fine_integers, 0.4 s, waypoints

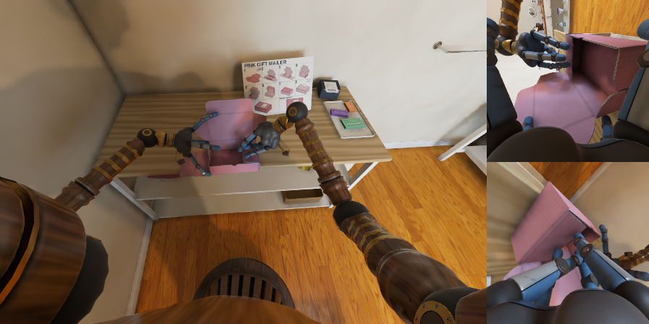R 664 65 902, -15 63 -76, -18 74 65, 0, tips 0 29 160, 24 5 188, -1 37 190, -33 4 189. L 649 219 932, 24 -92 -31, -74 3 -67, 195, tips 0 137 159, 138 0 162, 1 -140 160, -137 0 162. Base. Head 8 55. Camera 108 12 1608, 57 8 -82, 14 -99 0
66396,6470,90169,3330,-28592,-10470,0,0,2851,16003,2419,518,18819,-87,3664,19038,-3340,389,18939,64860,21861,93219,11559,-20113,16309,19540,0,13681,15851,13800,23,16171,56,-14002,16048,-13662,21,16234,0,0,0,1398,9585

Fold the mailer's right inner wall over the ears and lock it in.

66345,6475,90186,3305,-28592,-10427,0,0,2946,15940,3203,532,18945,-86,3301,18961,-3193,-61,18940,63034,27663,93219,11505,-21169,15572,19540,0,13648,15953,13837,26,16144,26,-14049,15979,-13860,29,16083,20,7,-1,1426,9585
